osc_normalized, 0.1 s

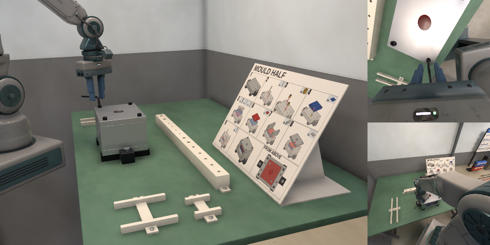R 307 -156 1016, 0 0 -100, -99 15 0, 28. Base. Camera -532 -1006 1263, 82 50 -29, 51 -86 -3

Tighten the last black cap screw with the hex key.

[0.003, 0.001, -0.007, 0.000, 0.000, 0.000, 0.49, 0.000, 0.000, 0.000]
